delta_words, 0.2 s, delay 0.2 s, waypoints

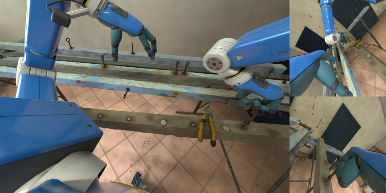R 357 295 219, 31 94 -13, 74 -33 -59, 0, tips 21 44 80, 17 51 125, 6 44 74. L -35 167 332, 8 98 18, -100 9 -2, 96, tips 15 13 123, 21 -106 124, 4 -107 125. Camera 1509, 0 72 69, 100 0 0

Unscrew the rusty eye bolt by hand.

R right 1 up 1 near 27 tipaway 0 open 1t500500500i499504500m500500500 L left 5 near 1 tipaway 0t500500500i500500499m500500500
